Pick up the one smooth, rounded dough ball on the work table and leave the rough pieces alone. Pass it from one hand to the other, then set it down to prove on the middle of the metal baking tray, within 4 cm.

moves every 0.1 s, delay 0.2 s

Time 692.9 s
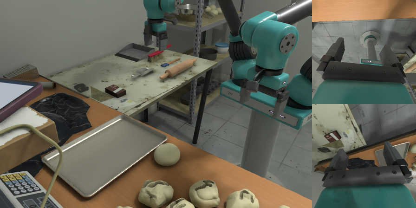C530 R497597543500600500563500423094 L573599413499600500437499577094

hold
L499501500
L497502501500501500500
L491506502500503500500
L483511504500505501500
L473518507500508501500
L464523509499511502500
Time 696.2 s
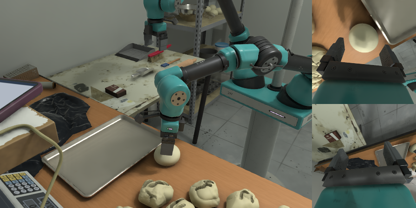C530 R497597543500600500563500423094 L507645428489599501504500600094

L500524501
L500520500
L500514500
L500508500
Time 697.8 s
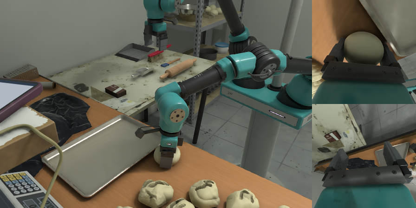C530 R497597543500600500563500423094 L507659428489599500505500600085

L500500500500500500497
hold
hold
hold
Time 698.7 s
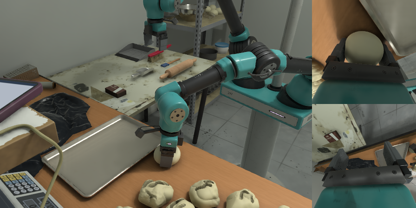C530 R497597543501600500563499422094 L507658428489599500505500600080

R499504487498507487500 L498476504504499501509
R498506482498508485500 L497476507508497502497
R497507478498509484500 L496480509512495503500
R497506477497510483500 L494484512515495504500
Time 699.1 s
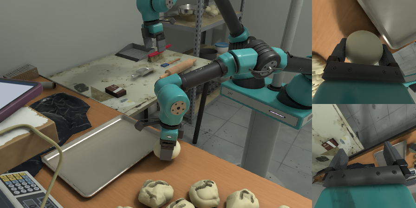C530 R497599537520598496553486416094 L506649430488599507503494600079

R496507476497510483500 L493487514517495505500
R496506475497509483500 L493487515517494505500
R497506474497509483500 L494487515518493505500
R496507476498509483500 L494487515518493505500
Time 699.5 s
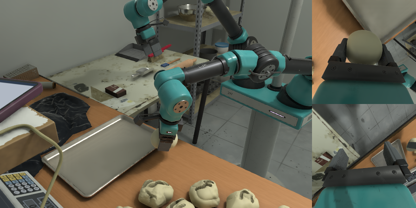C530 R496601528540591489537473411094 L504643435480595526497473596075

R496507475498510483500 L493486514518494505500
R496506475497510483500 L493486514518494505500
R496505475497510483500 L493486514519494505500
R496506475497509483500 L494485514518494505500
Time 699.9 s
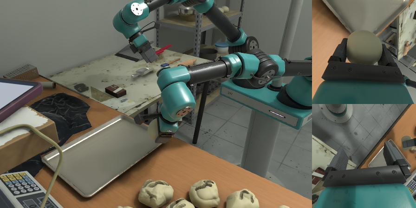C530 R494604517560578480516464408094 L501638441470583547491449585075

R495506475497509483500 L493486514518494505500
R495505476497510484500 L494484513518493505500
R494505475497510483500 L493486513519493505500
R495505474497510483500 L493484513518494505500
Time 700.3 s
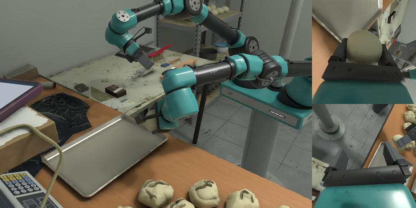C530 R492607505575557466490459409094 L497631448458563566489425565075

R494506475497510483500 L493486512518494505500
R494504476497510483500 L494485512518494505500
R494505475497509483500 L494484512518494505497
R494505475497509483500 L493484513518493505496
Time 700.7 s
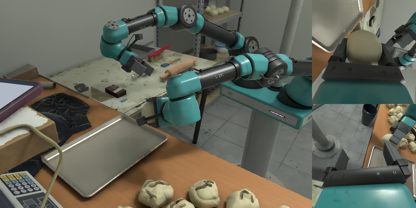C530 R490609495580538454469461413094 L494625453448542574490411544075

R493506475498510483500 L493485512518493505500
R493505475498510483500 L494485511518494505500
R493505475497510483500 L494484511518494505500
R493505476497510483500 L493485511518494505500
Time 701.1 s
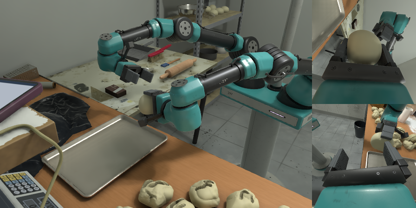C530 R487611482579514440446471421094 L491618459438514577495401514072

R493504478497510484500 L494486510516494505500
R493503481497509485500 L495488508514495504500
R495502487498508487500 L497490506511496503500
R497501491498506490500 L498495504507498502500
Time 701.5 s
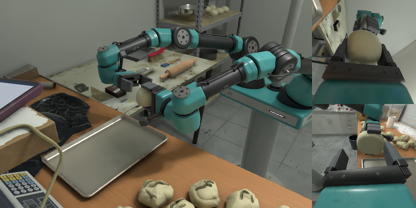C530 R484613473571492430430483431094 L488612463431491572502401490071

R498500495499504494500 L499496502
L499499501501500500500
L500499501
hold
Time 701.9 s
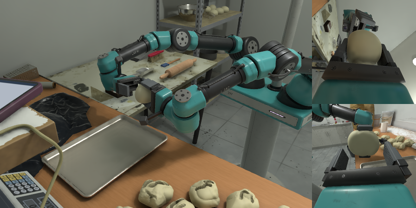C530 R483613470565485426424490436094 L488610464430486570504401484071

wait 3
R501501499
R503502499
R505504496 L500500500500500501497
R507504494 L500500500500500501496
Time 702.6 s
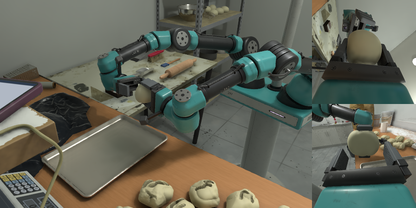C530 R484613470565485426424489436094 L488610464430486570504401484071

R509502491
R510499490
R510498489
R510498488
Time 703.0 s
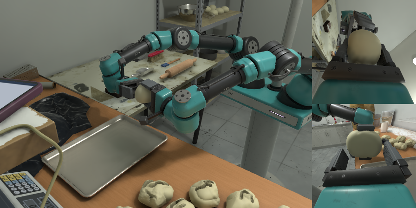C530 R488614466565485426424489436094 L488611464430485570505401484068

R510498488
R510498488
R509498490
R508498492
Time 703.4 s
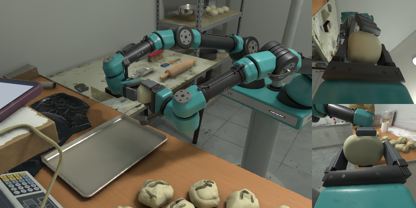C530 R492614461565485425424489436094 L488610464430485570505401484068

R505498495
R502499497
R501500499
hold
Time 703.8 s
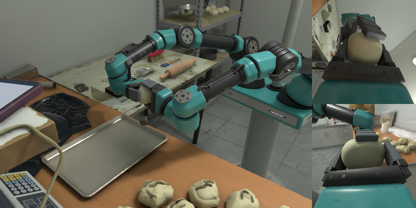C530 R494613459565485425424490436094 L488610464430485569505401484068

hold
R500500500500500500497
R500500500500500500496
hold
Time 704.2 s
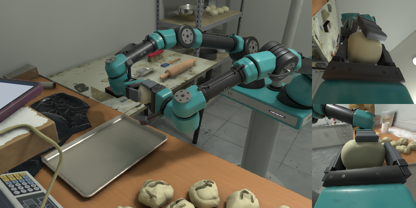C530 R494613459565485425424490436091 L488611464430485570505401484068

R500500500500499500497
hold
R500500500500500500497
hold
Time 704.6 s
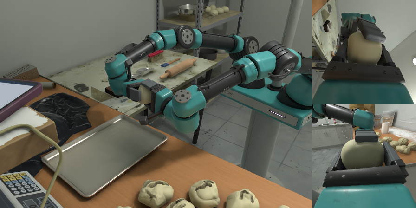C530 R494613459565485426424490435088 L488611464430485570505401484068

R500500500500500500497
hold
R501500500500500500497
hold
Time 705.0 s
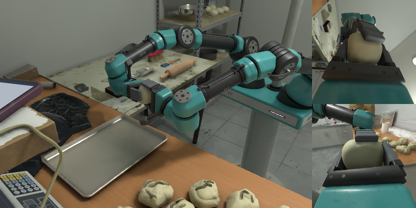C530 R494613459565485426424490436083 L488611464430485570505401484068

hold
R500500500500500500497
hold
hold
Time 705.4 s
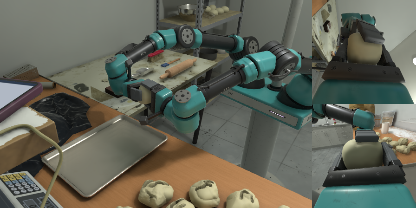C530 R494613459565485426424490436079 L488611464430485570505401484068

L500500500500500499526
hold
R500500500500500500497
R500500500500500500496
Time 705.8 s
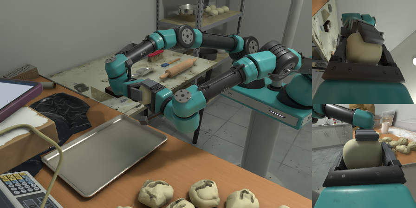C530 R494613459565485425424490436079 L488611464430486570504401484077

hold
L500500500
L501500498
L504500495
L511500487
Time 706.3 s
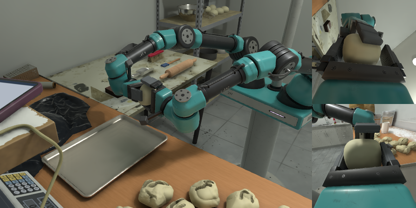C530 R494613459565485425424490436075 L488610464430486570504401484094

L519499477
R498501498501501500500 L527497469
R495504496503504500497 L533493466
R490508494507508500496 L537489467
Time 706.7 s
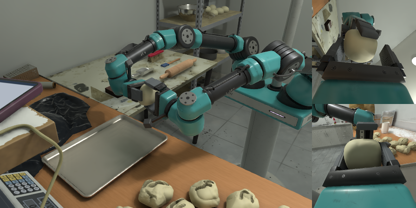C530 R494613459565485425424490436075 L494610457429486569504401484094

R486511492510511500500 L538484470
R484514490512513500500 L534483475
R483514489512514501500 L527486482
R482514490512514501500 L518491489
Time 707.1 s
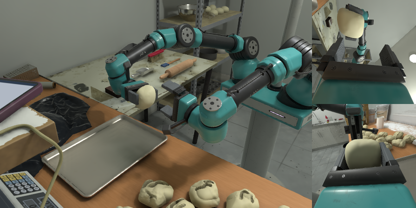C530 R489618456555494417416496445072 L510605443429486569504401484094

R482515490512514500500 L508496494
R482515490513514500500
R482515490513514501500
R483515490512514501500
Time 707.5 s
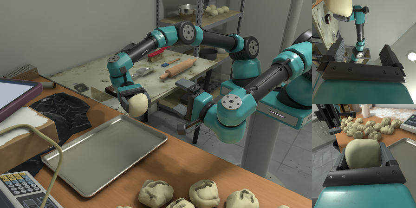C530 R482624451536511408407504464072 L516602439430486569504401484094

R482516490512515500500
R482515491513515500500
R482515492513514501497
R483515491513514501496
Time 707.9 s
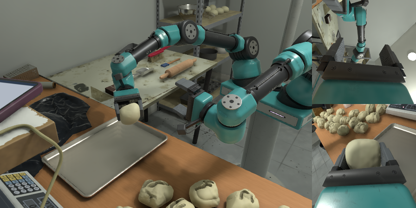C530 R475630447519527406402508483072 L516602439430486570504401484094

R483516492513514500500
R483514491513514501500
R482515492512514501500
R483515492512514501500
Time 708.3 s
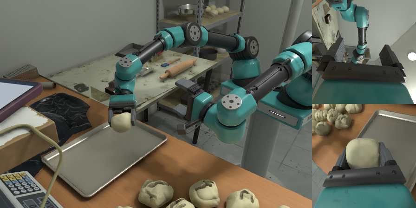C530 R467637444499545411400508505069 L516602439430486570504401484094

R482515493513515501500
R484514493512514501500
R487514494509511500500
R491513497506508500500
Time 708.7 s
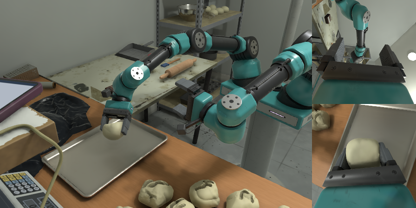C530 R459644441481561423404504527069 L516602439430486570504401484094

R496513498504504501500
R498510499502502501500
R499509500
R500506500
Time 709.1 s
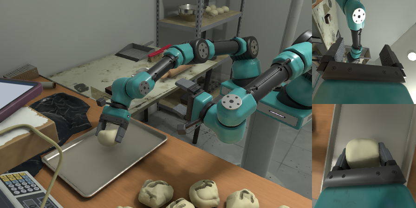C530 R455650439472568432407500538069 L516602439430486570504401484094

hold
R500502500
hold
hold
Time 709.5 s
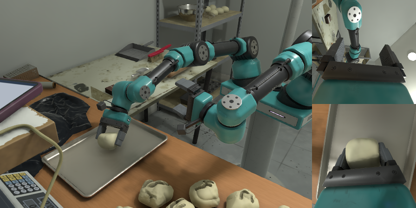C530 R455653439471568433408500539069 L516602439430486570504401484094

hold
R500501500
R500502500
R500503500
R500503500500500500525
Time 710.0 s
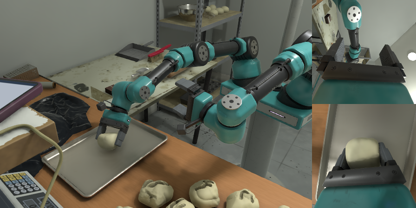C530 R455653439471568433408500539069 L516602439430486570504401484094

hold
hold
hold
hold
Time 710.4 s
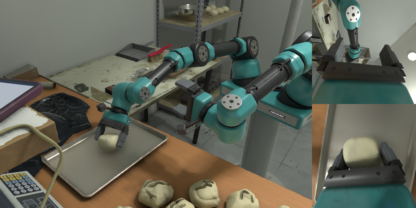C530 R455654439471568433408500539089 L516602439430486570504401484094

hold
R501499500
R501497500
R500493500
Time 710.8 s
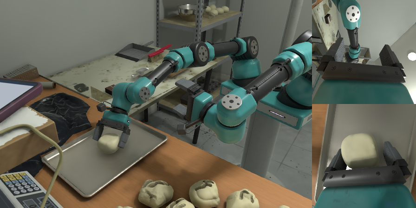C530 R455654439471568433408500539094 L516602439430486570504401484094

R500485501
R501475501
R501466501
R501463501
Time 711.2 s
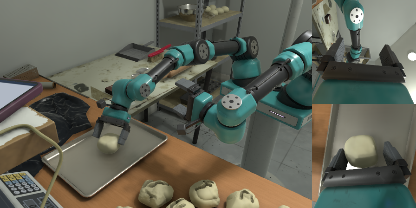C530 R455647439471568433408500539094 L516602439430486570504401484094

R501462502
R501468502
R501478501
R501489500
